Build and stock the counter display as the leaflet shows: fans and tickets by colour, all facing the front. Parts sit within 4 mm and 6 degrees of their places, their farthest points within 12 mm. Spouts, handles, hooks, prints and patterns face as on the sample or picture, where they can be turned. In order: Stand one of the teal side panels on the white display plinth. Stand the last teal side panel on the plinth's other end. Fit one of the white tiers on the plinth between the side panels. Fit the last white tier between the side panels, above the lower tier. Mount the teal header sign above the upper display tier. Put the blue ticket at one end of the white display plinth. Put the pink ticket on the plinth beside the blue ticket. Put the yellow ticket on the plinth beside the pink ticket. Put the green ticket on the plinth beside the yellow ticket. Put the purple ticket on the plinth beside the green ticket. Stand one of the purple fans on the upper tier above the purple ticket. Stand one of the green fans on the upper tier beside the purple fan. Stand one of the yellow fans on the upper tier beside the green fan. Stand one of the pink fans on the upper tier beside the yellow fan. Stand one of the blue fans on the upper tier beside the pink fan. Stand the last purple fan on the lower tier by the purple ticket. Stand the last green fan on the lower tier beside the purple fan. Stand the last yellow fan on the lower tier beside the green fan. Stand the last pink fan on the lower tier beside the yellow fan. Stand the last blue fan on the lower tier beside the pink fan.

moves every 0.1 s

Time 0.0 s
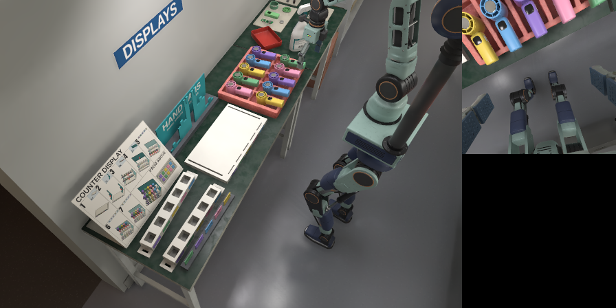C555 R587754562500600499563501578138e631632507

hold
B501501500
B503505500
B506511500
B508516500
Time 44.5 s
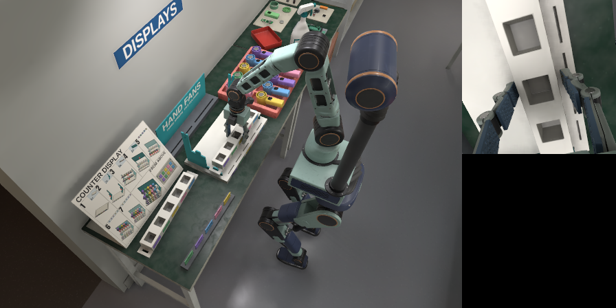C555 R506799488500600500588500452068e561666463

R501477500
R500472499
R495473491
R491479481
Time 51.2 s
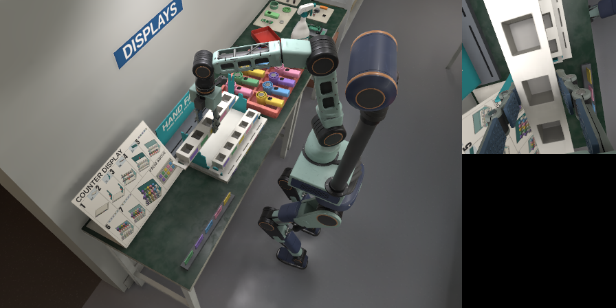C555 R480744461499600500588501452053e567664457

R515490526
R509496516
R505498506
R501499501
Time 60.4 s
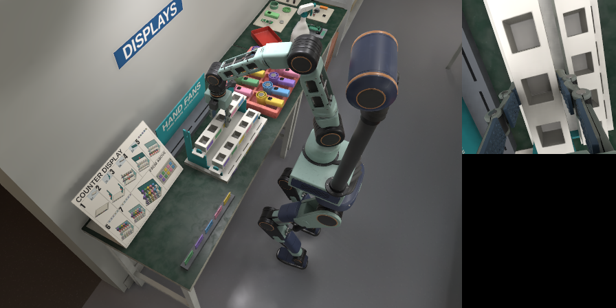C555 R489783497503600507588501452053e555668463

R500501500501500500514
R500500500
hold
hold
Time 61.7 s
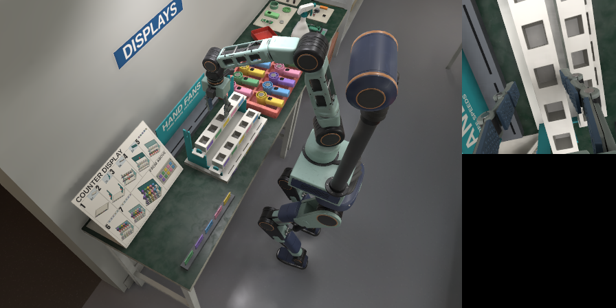C555 R485767500502600507588501453065e559666463

R465486531498499500500
R461491536498499501500
R462492536498499501500
R461492536498499501500
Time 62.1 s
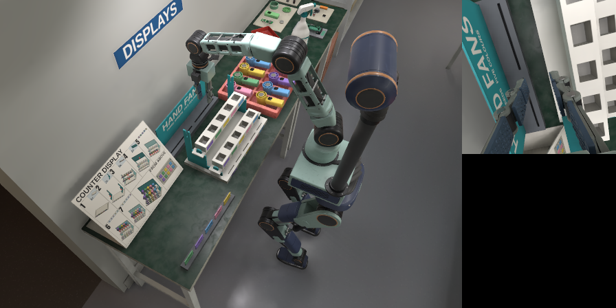C555 R469761514502600504589500454036e543675470

R460494535498499501500
R461498532498500502500
R465502528498500502500
R476506519
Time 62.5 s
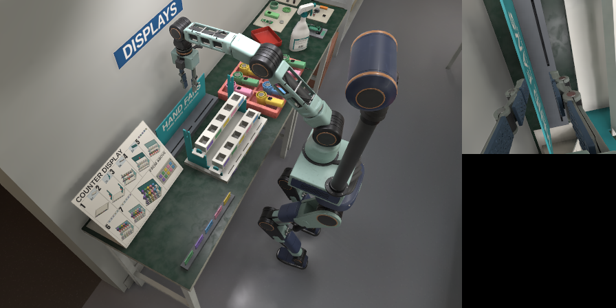C555 R453760528501600500589499454036e528692483

R487509511
R495506504
hold
hold
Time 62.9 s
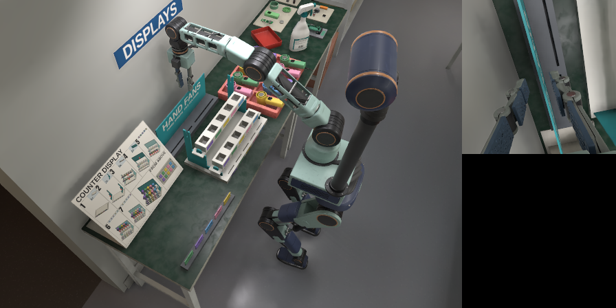C555 R449762531500600500589500454036e524697486

hold
R497503495500500501486
R494508489
R490515480501500501500
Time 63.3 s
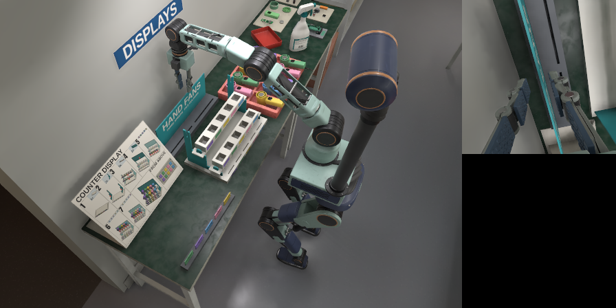C555 R449763530499600500589501454033e524696485

R488522476501500501500
R490528479501500502500
R493530487
R496524495
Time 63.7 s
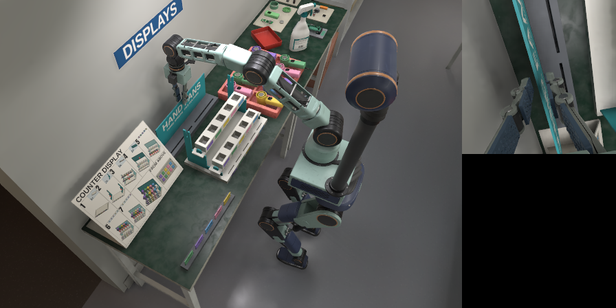C555 R444775520497600501589503454022e523695479

R498518498
R500509500
hold
hold
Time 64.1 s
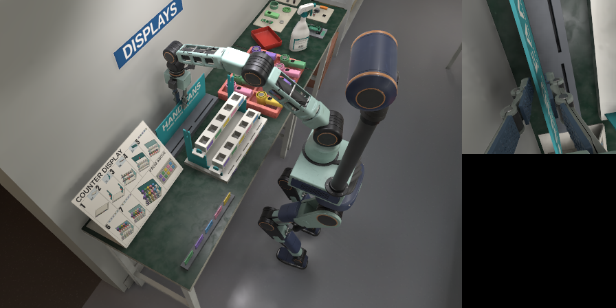C555 R444780520497600501589503454022e522696479

R500499501500500500478
hold
R500500500
hold
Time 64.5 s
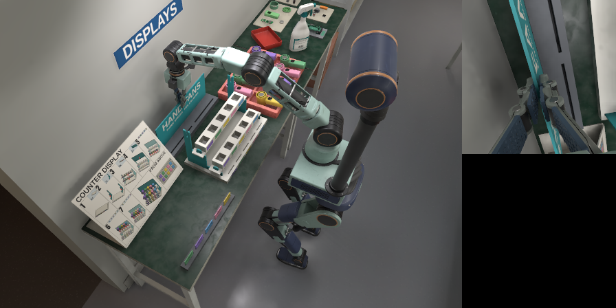C555 R444780520497600501589503454004e522696479

hold
hold
hold
hold
R501494500
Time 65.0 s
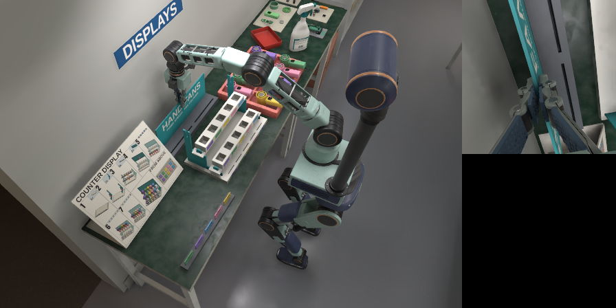C555 R444779520497600501589503454003e522696479

R501487500
R501478500
R502472500
R508465499
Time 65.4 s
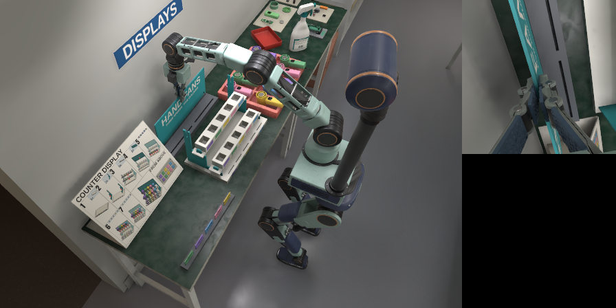C555 R445769520497600501589503454003e524694479

R515461498499501499500
R522459495
R526459493
R527459490500501499500
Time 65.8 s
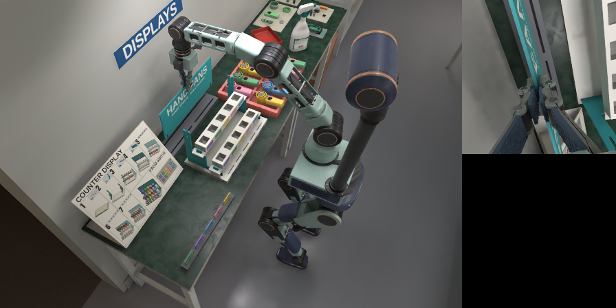C555 R454751517497600501588503453003e532685476

R526458489
R525458487
R523459484499501498500
R522458482
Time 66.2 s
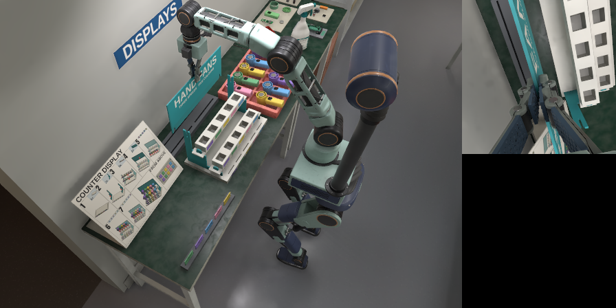C555 R465733511499600500588501452003e542676472

R522460481
R525466481
R526476483
R521489488
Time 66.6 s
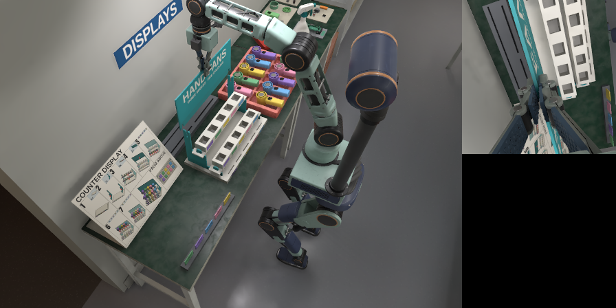C555 R476720504499600500588501452003e553670468

R513500494
R505503499
R501502500
hold
hold
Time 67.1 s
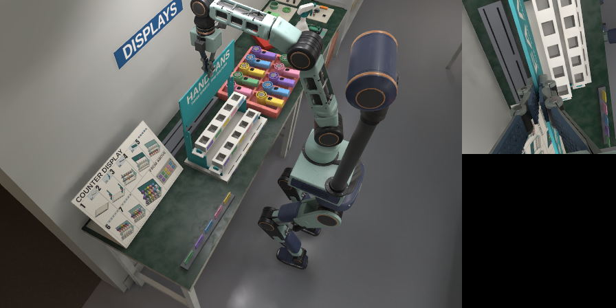C555 R478721503500600500588500452003e556668467

R499505501499500500500
R498511502499500499500
R499514502499500499500
R499516501
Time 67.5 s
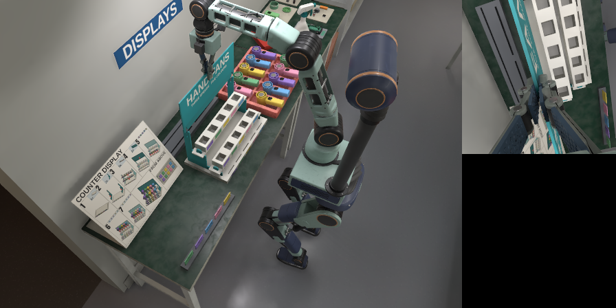C555 R477724503501600499588499452003e555668467

R500516500
R500517499
R500519500
R500520501
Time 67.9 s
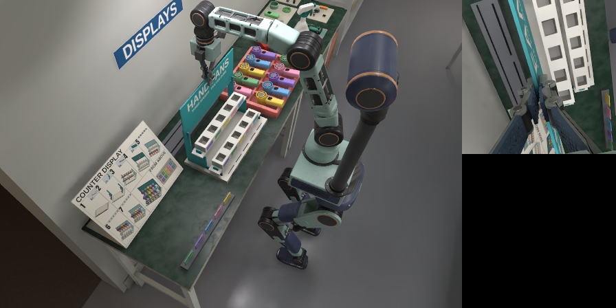C555 R477732503500600498588499452003e556668467

R501518501
R500516499
R500515500
R500514500
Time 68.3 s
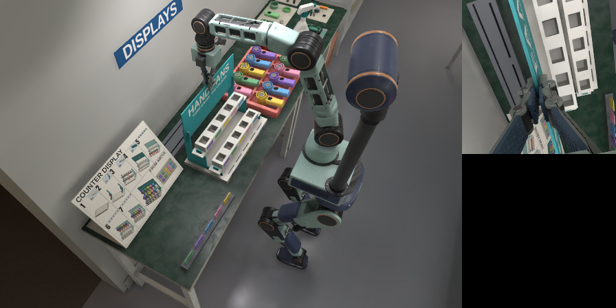C555 R478739504500600499588499452003e556668466

R500511499
hold
hold
R499509500
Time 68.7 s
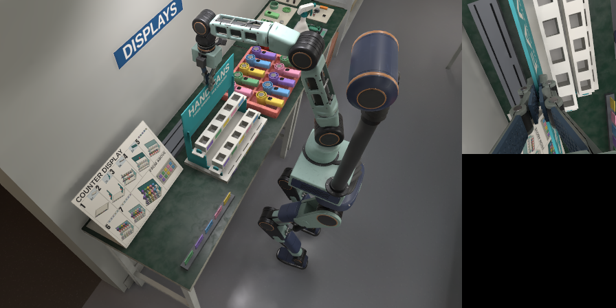C555 R478739503500600500588500452003e557668466

R499506500
R499503500
R500501499499500500516
R500500499
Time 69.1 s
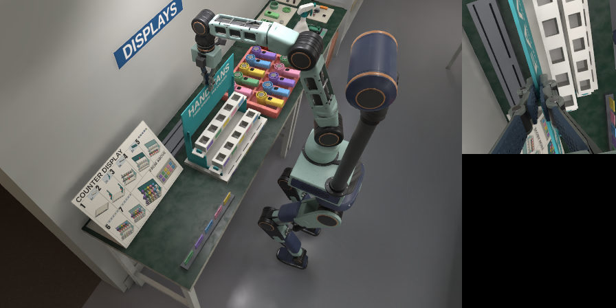C555 R478739503500600499588499452010e557668466

hold
hold
hold
hold
R500493500
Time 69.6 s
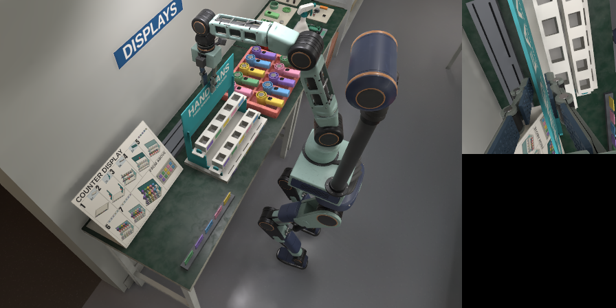C555 R478739503500600499588499452022e557668466

R500485500
R500476500
R500470499
R498470492500500499500
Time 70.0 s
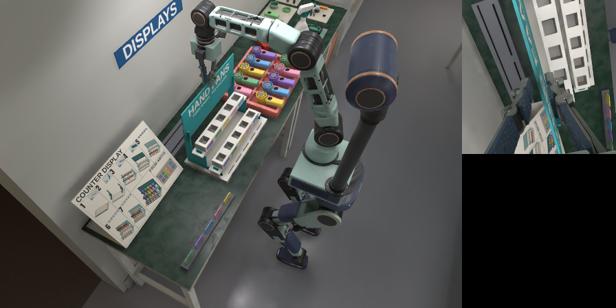C555 R477729503500600499588500452022e557668467

R495476482
R492488466499500498500
R491499453499500498520
R492509446499501497500
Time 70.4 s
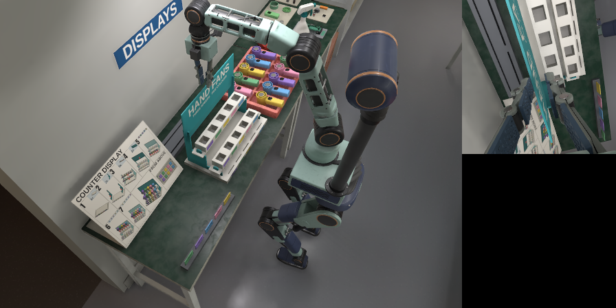C555 R475723490502600498588497452024e555668464

R495516446498501497500
R497521449498500497500
R499524450498500497500
R500526452498500498500
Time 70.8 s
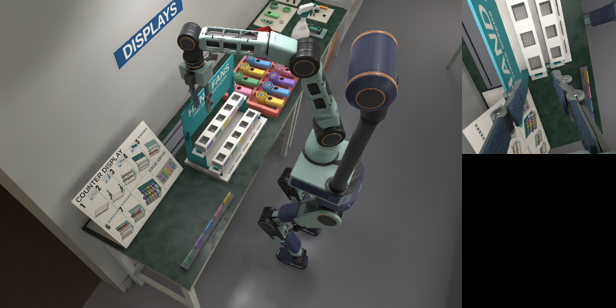C555 R473731467507600496587492452042e555668458

R500528453498500498500
R501529454498500497500
R502532453498500497500
R503533454
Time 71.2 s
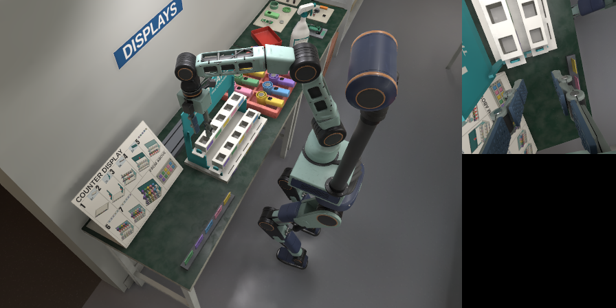C555 R474742449511599494587488452042e554669453

R503532455
R503532456499500500500
R502534457
R503535456
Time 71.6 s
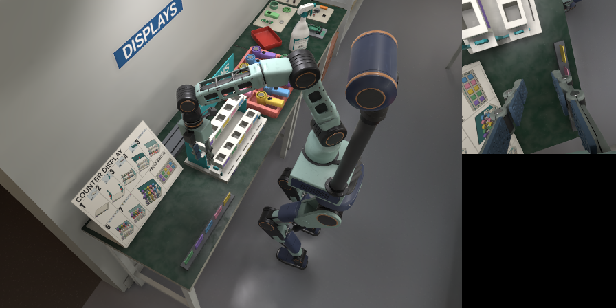C555 R476758427512599494587486452042e551671447

R503535456
R503534458
R503537458
R501537459
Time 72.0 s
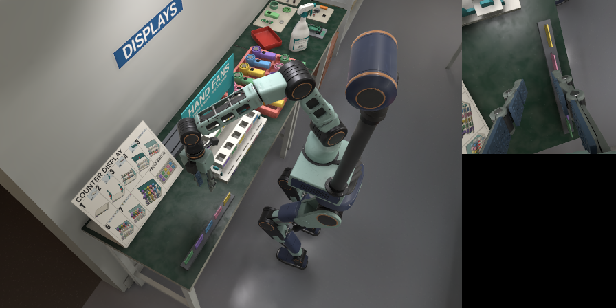C555 R477772411512599494587486452042e547675439

R500536460e488515477
R500536462
R499535467
R498527480
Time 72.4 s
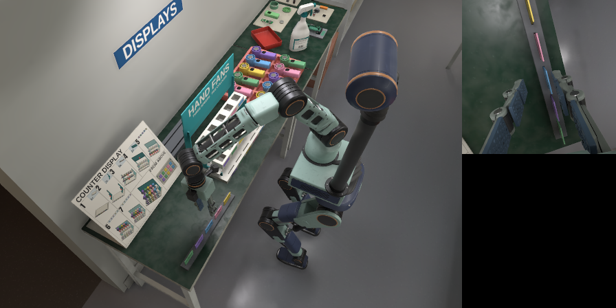C555 R477790392513599494586486452042e540682430

R499518491
R500509497
hold
hold
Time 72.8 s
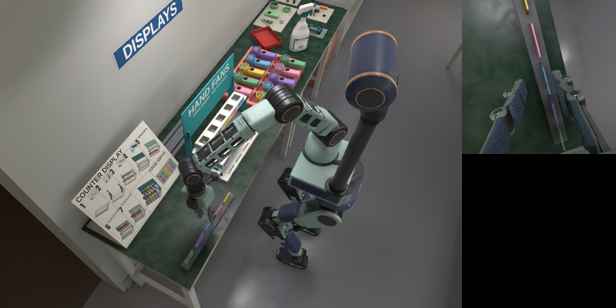C555 R477795390512599494586486452042e539685428

hold
hold
R501502498501500502476
R503505495502501505500
R507510492504501507500
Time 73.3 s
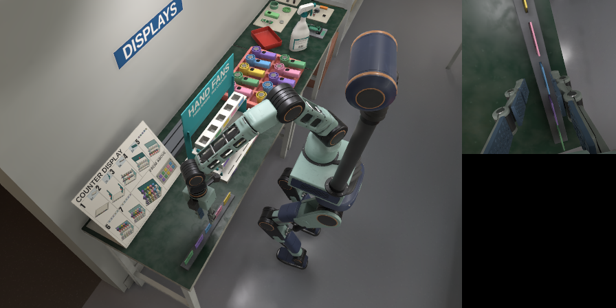C555 R477796389510599494587489451037e540684427

R508514491505501508500
R505515493503500506500
R502513497501500503500
R500508500
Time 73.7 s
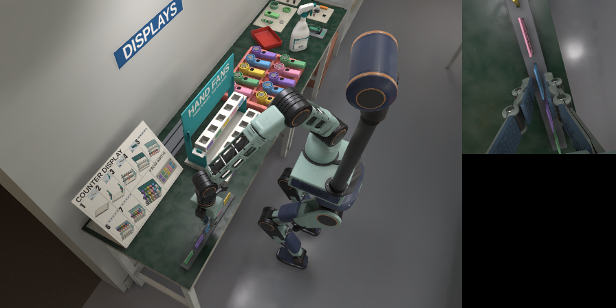C555 R480802386500600499587500450018e544684422

hold
hold
R500500500500500500482
hold
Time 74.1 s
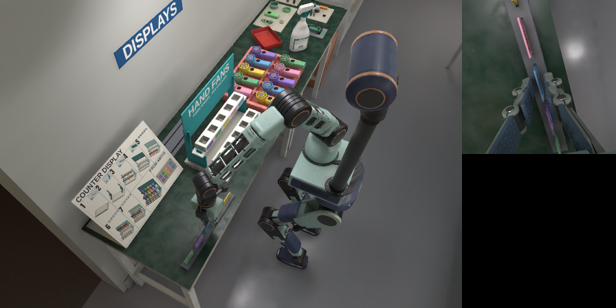C555 R480803386500600499587500450017e544684422

hold
hold
hold
hold
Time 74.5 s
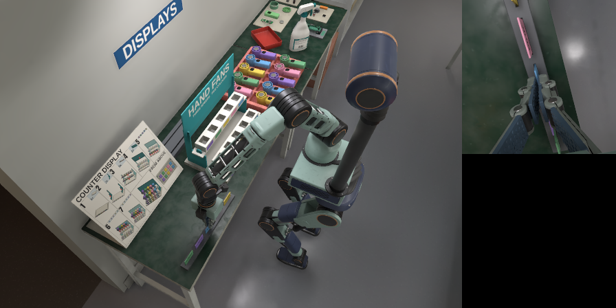C555 R480803386500600499587500450002e544684422

hold
hold
R500493500
R500485501
R499473501
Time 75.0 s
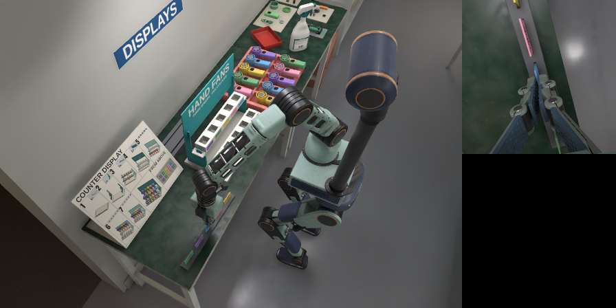C555 R480799386500600499587500450002e544683423

R499466503
R500469512
R501480523
R506492537
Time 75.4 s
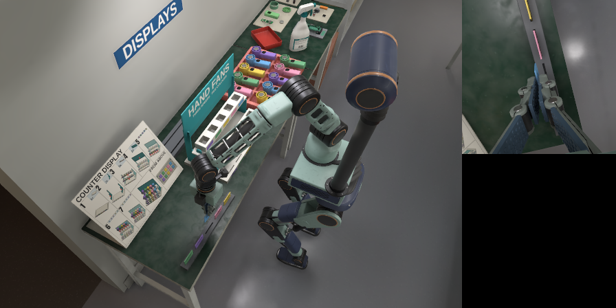C555 R480787393500600499587500450002e549677428

R513501546
R518505551
R520507551501500500500
R521507549
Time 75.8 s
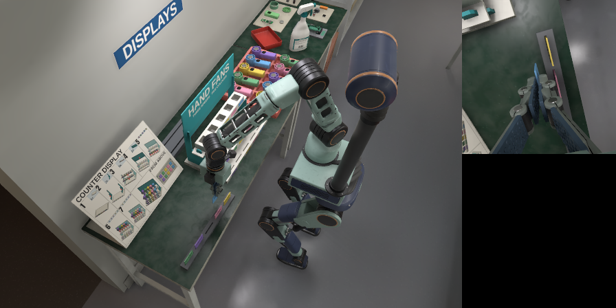C555 R487789413499600499587500450002e556670438

R522506551
R523505551
R523505549
R523505549
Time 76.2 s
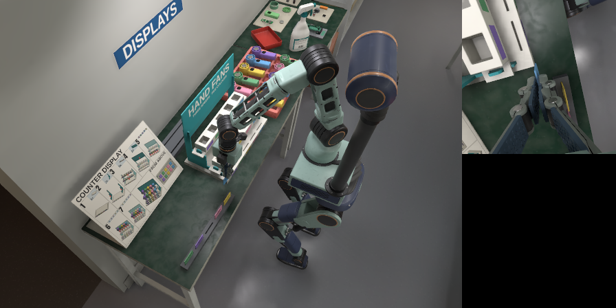C555 R498792437499600499587500450002e564666448

R524504549
R524504549
R525503550501500500500
R525502549
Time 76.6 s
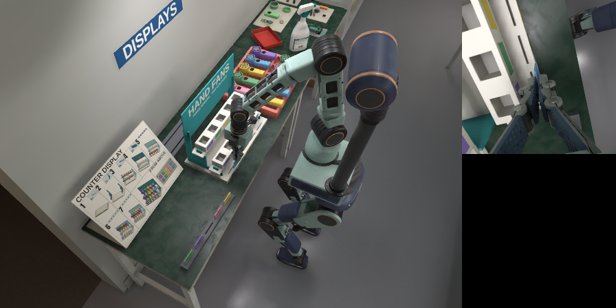C555 R509793459499600499587501450002e571663455

R525502550502499501500
R524502550
R525502550
R525501549501500500500
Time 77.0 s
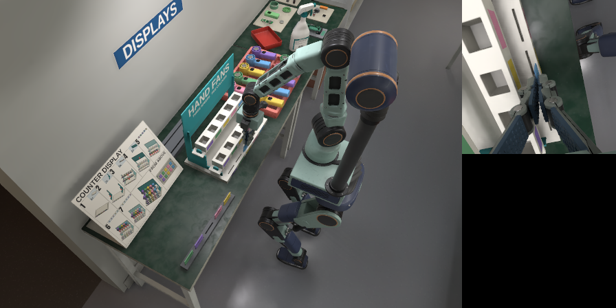C555 R519794480497600500587502451002e579661461

R525501550
R525501549502499500500
R524501549502499501500
R523500548
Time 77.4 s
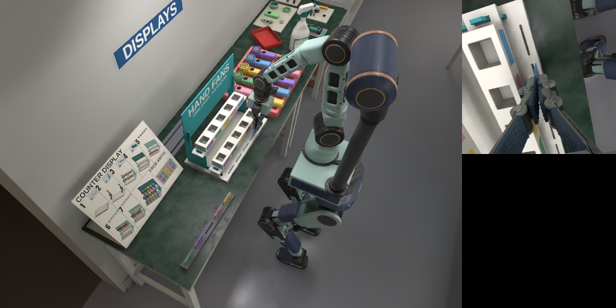C555 R529795498496600500588504452002e582661464

R521501544
R514502531
R508503519
R502502509
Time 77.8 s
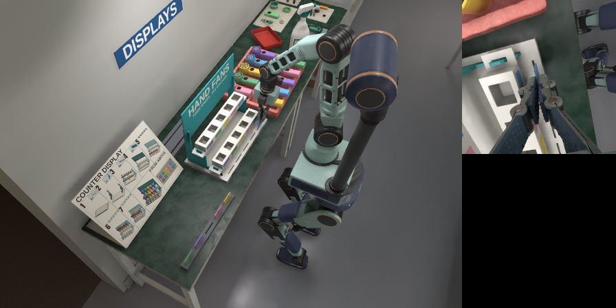C555 R535795513495600501588504452002e578662467

R500501503501500500500
hold
hold
R498503500
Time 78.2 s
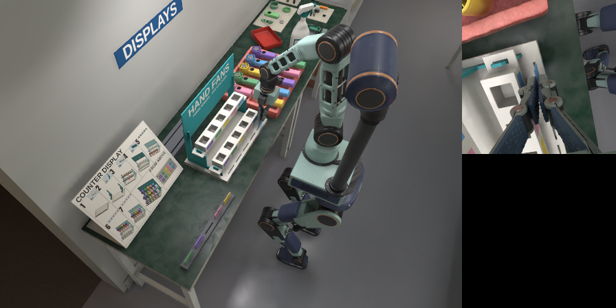C555 R535796513495600502588505452002e578662467

R497506500
R497507500
R498507500
R499507500
